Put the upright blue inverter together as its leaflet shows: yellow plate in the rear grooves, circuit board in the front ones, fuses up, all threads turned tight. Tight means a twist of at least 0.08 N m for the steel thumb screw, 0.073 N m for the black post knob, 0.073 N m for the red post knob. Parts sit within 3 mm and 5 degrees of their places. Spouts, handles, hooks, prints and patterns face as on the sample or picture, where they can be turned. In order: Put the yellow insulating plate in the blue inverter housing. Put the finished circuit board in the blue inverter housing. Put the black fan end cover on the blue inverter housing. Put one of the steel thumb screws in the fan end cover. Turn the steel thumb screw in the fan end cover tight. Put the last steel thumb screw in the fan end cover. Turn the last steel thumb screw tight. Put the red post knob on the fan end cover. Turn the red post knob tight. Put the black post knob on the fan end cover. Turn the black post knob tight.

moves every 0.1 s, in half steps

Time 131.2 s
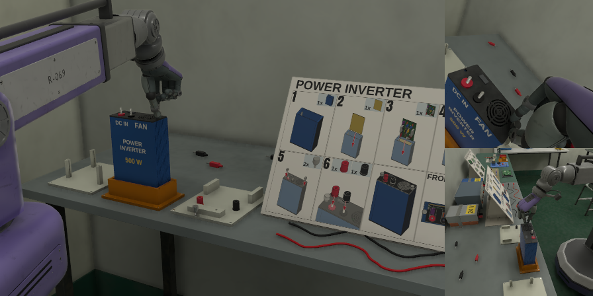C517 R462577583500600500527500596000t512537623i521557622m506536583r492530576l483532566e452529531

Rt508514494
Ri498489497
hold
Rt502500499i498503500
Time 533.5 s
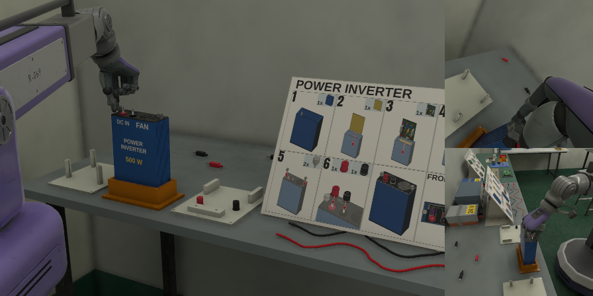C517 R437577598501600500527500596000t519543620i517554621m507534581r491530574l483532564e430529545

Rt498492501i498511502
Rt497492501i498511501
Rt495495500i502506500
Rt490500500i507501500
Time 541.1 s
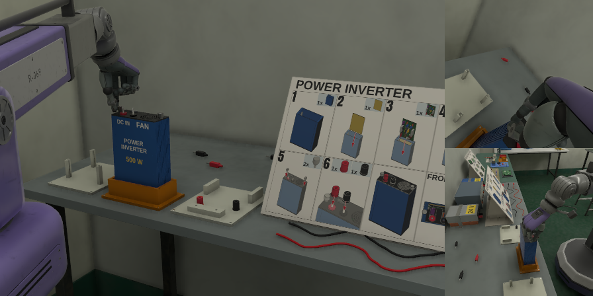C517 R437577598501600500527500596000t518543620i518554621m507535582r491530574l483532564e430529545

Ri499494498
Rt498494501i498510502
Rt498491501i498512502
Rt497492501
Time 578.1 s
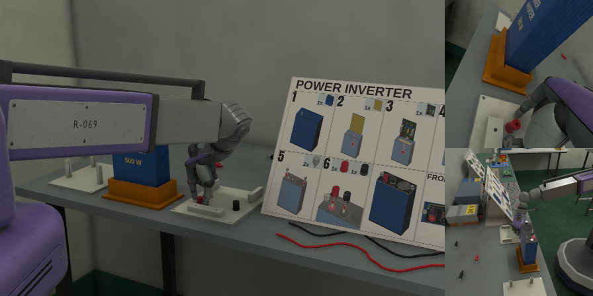C517 R485625572500600500443500583013t515525622i515570623m507536586r491531578l482532570e491569531

Rt500506498i500495499m500500499r500500498l501500500
Rt500502500i500499500m500501500r500500499l500500501
Rt500504500i500497500r499500500
Ri500499500r500500501
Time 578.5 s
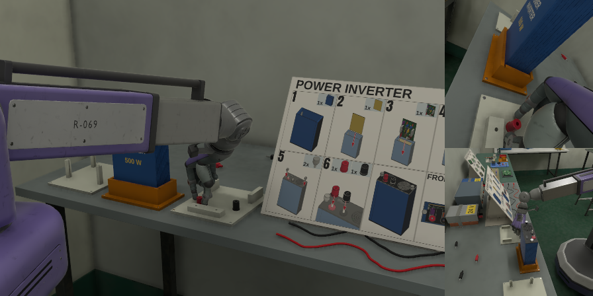C517 R485625572500600500443500583007t515529622i515567623m507537586r491531578l482532570e491569530

Rt500504500i500496500r501500500
Rt500504500i501496499r500500499
Rt500504500i501495499r500500499
Rt500504500i500499500
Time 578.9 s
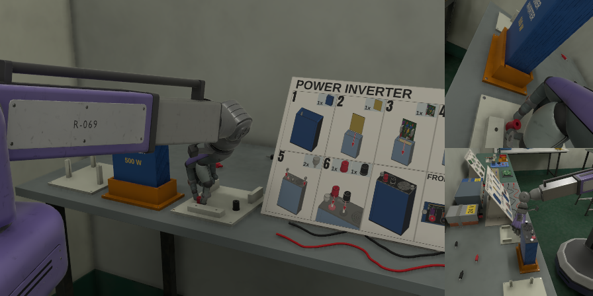C517 R485625572500600500443500583001t515534622i516562622m507537586r491531578l482532570e491569530

Rt500504500i499502501
Rt500501499i500504500
Rt500505497i500498499m500499498r500499497l501500498
Rt501512496i502488498m500498496r500499496l502499496
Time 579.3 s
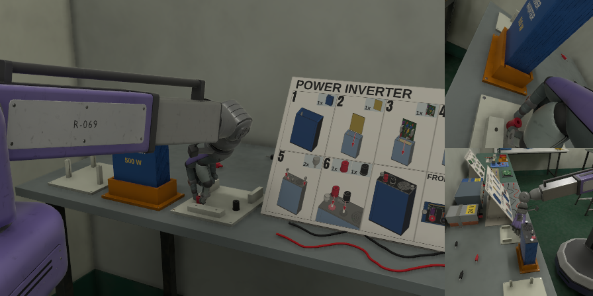C517 R485625572500600500443500583000t515537621i516564622m507536585r492531577l482532569e491569530

Rm500498496r500499496
Rm500498496r500499496l502499496
Rt501511496m500498496r500499496l501499496
Rt501512496m500499496r500499496l501499496
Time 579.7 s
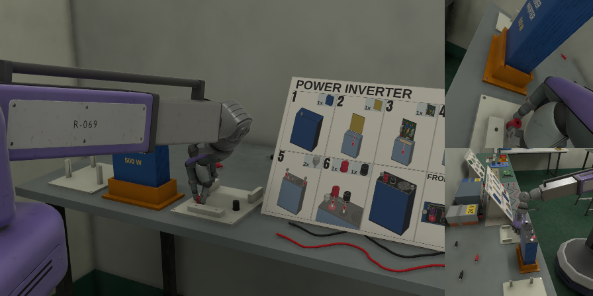C517 R485625572500600500444500583000t515537621i516562622m507534580r492530573l483530564e491569530

Rm500499496r500499496l501500496
Rm500499496r500499496l501500497
R500494498t502513495m500499496r500499496l501500497
R500486498m500499496r500499496l500500498
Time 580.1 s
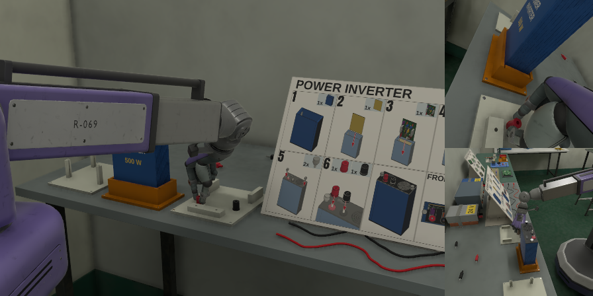C517 R485624572500600500444500583000t515538622i516563622m507532575r492528568l484530559e491569530

R500470500m500499496r500500496
R498454500500502500500
R494436502500508500500m500500497r500500497l500501499
R488418505500516500500
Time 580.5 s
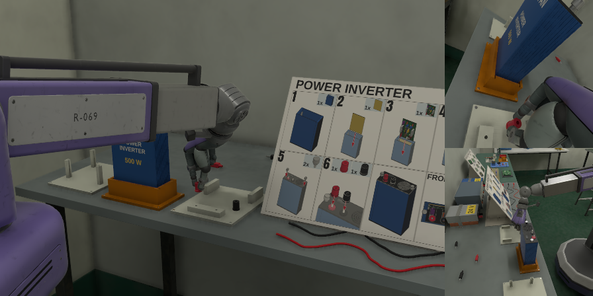C517 R484614572500600500447500585000t515538622i516563622m507532571r492528565l483531557e490562530

R481406508500522500500
R477398510500528500500r500501498
R473394512502530500500
R473392512502532500500
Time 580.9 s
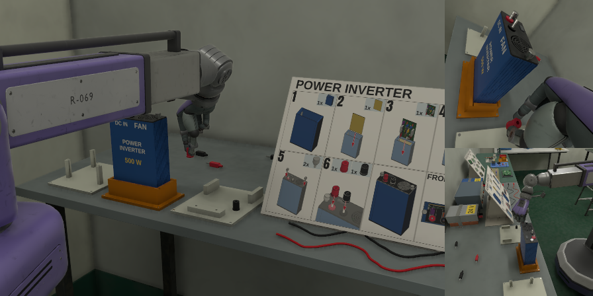C517 R480594575500600500464500593000t515538622i516563622m507532570r492529564l483531557e482545528

R473394512500532500500
R473396512500532502500
R465402515500532502500
R457418519500532500500
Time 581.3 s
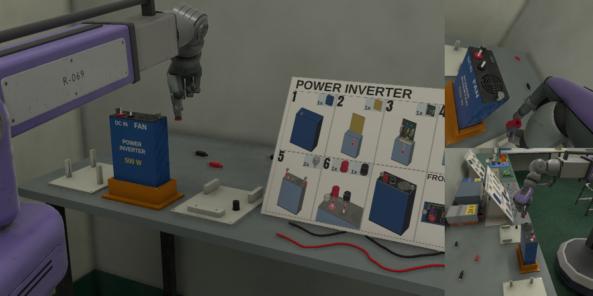C517 R473574578499600500486500599000t515538622i516563622m507532570r492529564l483531557e472528528

R444438525500532500500
R428460530500532500500
R414478535500532500500
R405492540502532500500
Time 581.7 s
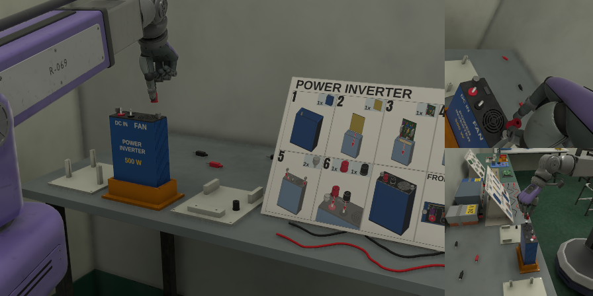C517 R458566584500600500508500600000t515538622i516563622m507532570r492529564l483531557e455520532

R401498542502530500500
R403502540502530500500
R422508532500524500500
R455518518500514500500
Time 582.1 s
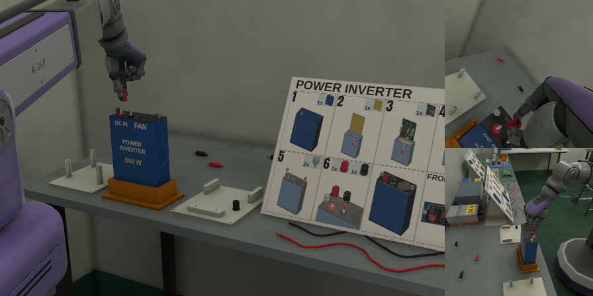C517 R441568592500600500527500596000t515538622i516563622m507532570r492529564l483531557e435521539

R484518505
R498510498
hold
hold
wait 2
